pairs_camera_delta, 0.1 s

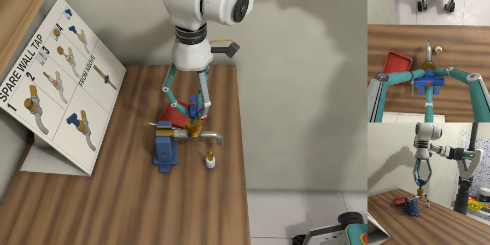R 22 -28 845, 4 67 74, -53 64 -56, 21, tips 0 -16 199, 15 8 199, -15 9 199. Base. Camera 777, -4 -67 -74

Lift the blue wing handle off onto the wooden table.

position x=-8 y=-1 z=-28 rotation rx=+0.0 ry=+0.0 rz=-0.1 grip=-15 thumb thumb_x=+0 thumb_y=+7 thumb_z=-2 index index_x=-7 index_y=-5 index_z=-3 middle middle_x=+9 middle_y=-6 middle_z=-3 | base forward=+0 left=+0 turn_left=+0.0
